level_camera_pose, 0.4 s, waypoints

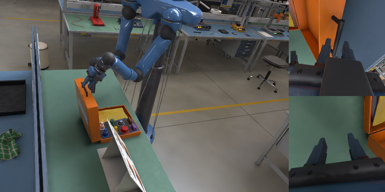R -222 1050 1510, 3 98 -21, 40 -21 -89, 50. L -207 790 1182, -50 86 -6, -78 -48 -40, 29. Base. Camera 1978, 11 56 82, 98 -18 0
R445763628503598479540479411050 L448697545450586494422452460029 B500500500

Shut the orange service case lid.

L445704545449586494422451460029
